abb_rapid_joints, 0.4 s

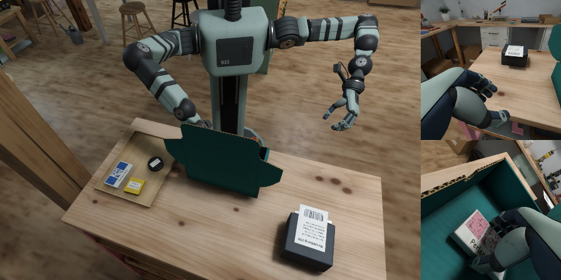R joints 116 27 48 90 21 -21 -80, 550 -68 17, 0 -1 -100, 40 92 -1, 54, tips 12 5 104, 17 72 105, 3 72 106, -10 71 102. L joints 153 87 41 122 45 -2 -20, 485 278 144, 18 -69 -70, -97 -26 0, 34, tips 12 -16 105, 18 -62 105, 4 -63 105, -10 -63 102. Torso joints 683. Base. Camera 1031 -116 773, -63 -1 -78, 6 100 -5
T_ROB_R: MoveAbsJ [115.6,26.8,48.3,90.0,20.7,-21.4,-80.5], vmax, fine, tool0;
T_ROB_R: g_MoveTo 54.3;
T_ROB_R: Set_thumb [12.5,4.7,104.5];
T_ROB_R: Set_index [17.4,71.7,105.2];
T_ROB_R: Set_middle [3.3,71.5,105.5];
T_ROB_R: Set_ring [-10.2,71.2,102.0];
T_ROB_L: MoveAbsJ [153.0,87.2,41.1,122.0,44.9,-1.8,-20.4], vmax, fine, tool0;
T_ROB_L: g_MoveTo 34.1;
T_ROB_L: Set_thumb [12.3,-15.9,104.5];
T_ROB_L: Set_index [17.6,-62.5,105.4];
T_ROB_L: Set_middle [3.5,-62.8,105.3];
T_ROB_L: Set_ring [-10.4,-62.9,102.2];
Set_torso [683.1];
Set_base [0.0,0.0,0.0];

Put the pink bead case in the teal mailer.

T_ROB_R: MoveAbsJ [117.5,27.2,48.5,91.0,21.4,-21.9,-79.8], vmax, fine, tool0;
T_ROB_R: g_MoveTo 64.7;
T_ROB_R: Set_thumb [12.6,-0.8,104.5];
T_ROB_R: Set_index [17.4,78.7,105.2];
T_ROB_R: Set_middle [3.3,79.0,105.5];
T_ROB_R: Set_ring [-10.2,78.7,102.0];
T_ROB_L: MoveAbsJ [153.1,87.3,41.1,122.0,45.0,-1.8,-20.5], vmax, fine, tool0;
T_ROB_L: g_MoveTo 34.0;
T_ROB_L: Set_thumb [12.5,-15.8,104.5];
T_ROB_L: Set_index [17.6,-62.9,105.7];
T_ROB_L: Set_middle [3.5,-62.7,105.3];
T_ROB_L: Set_ring [-10.4,-62.7,102.2];
Set_base [0.0,0.2,0.0];
